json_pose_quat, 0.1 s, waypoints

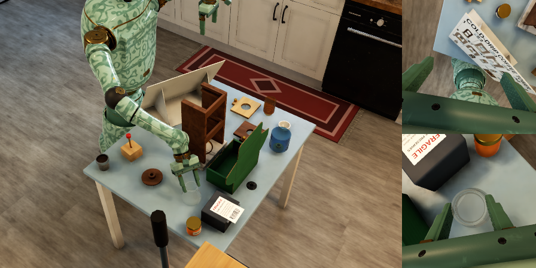R 679 -488 84, 45 -30 -84, -57 -82 0, 52. L 449 115 444, 0 0 -100, 0 -100 0, 110. Base. Camera 1153 -1348 1402, -31 62 -72, 89 46 1
{"right": {"position": [0.679, -0.488, 0.084], "rotation": [0.082, 0.917, -0.285, 0.268], "gripper": 0.052}, "left": {"position": [0.449, 0.115, 0.444], "rotation": [0.000, 1.000, 0.001, 0.000], "gripper": 0.110}, "base": [0.000, 0.000, 0.000]}

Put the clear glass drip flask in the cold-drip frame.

{"right": {"rotation": [0.087, 0.918, -0.283, 0.265], "gripper": 0.042}}
